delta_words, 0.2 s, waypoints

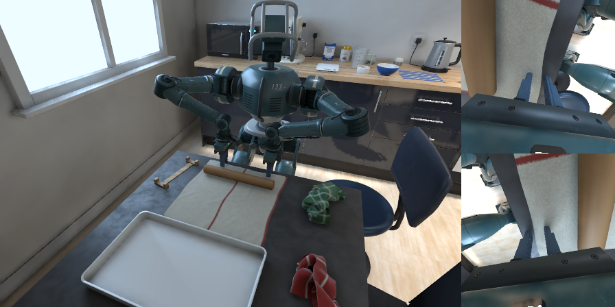R -31 693 1010, -1 100 -2, -38 -2 -92, 25. L 177 693 929, -1 100 -2, 38 2 93, 25. Base. Camera 705, 0 54 84, 100 0 0

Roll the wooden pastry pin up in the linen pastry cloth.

R left 1 down 9 tipaway 1 open 1 L down 6 near 2 tipaway 1 open 1 B500500500
